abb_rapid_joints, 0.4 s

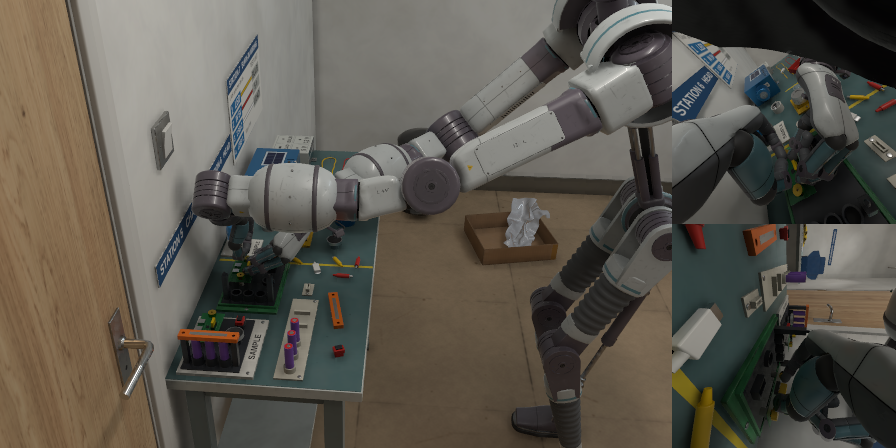R joints 60 1 -57 66 22 -24 -50, 859 262 848, 84 6 -53, -1 100 10, 11, tips 21 36 153, 23 80 154, 9 55 88. L joints 77 17 -20 34 62 -92 -92, 877 262 874, 0 1 -100, 0 100 1, 0, tips 24 -48 133, 28 -65 135, 9 -54 85. Torso joints 517. Base. Camera 504 1614 1807, 10 -85 -52, -99 -11 -1
T_ROB_R: MoveAbsJ [60.4,1.2,-57.4,66.3,22.2,-23.8,-50.4], vmax, fine, tool0;
T_ROB_R: g_MoveTo 11.2;
T_ROB_R: Set_thumb [21.4,36.2,152.8];
T_ROB_R: Set_index [23.2,80.3,154.4];
T_ROB_R: Set_middle [8.8,55.2,87.5];
T_ROB_L: MoveAbsJ [76.9,16.7,-20.0,34.0,62.2,-92.5,-91.9], vmax, fine, tool0;
T_ROB_L: g_MoveTo 0.0;
T_ROB_L: Set_thumb [23.9,-48.4,133.0];
T_ROB_L: Set_index [27.9,-65.1,135.4];
T_ROB_L: Set_middle [8.8,-54.3,85.0];
Set_torso [517.4];
Set_base [0.0,0.0,0.0];

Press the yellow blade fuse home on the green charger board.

T_ROB_R: MoveAbsJ [59.3,1.8,-56.6,69.3,20.8,-25.8,-49.7], vmax, fine, tool0;
T_ROB_R: g_MoveTo 12.9;
T_ROB_R: Set_thumb [21.7,34.4,153.1];
T_ROB_R: Set_index [23.1,80.2,154.4];
T_ROB_R: Set_middle [8.8,54.2,89.5];
T_ROB_L: MoveAbsJ [76.8,16.7,-20.0,34.1,62.2,-92.5,-91.8], vmax, fine, tool0;
T_ROB_L: Set_thumb [24.6,-49.3,132.7];
T_ROB_L: Set_index [28.9,-63.8,134.7];
T_ROB_L: Set_middle [8.8,-54.2,84.5];
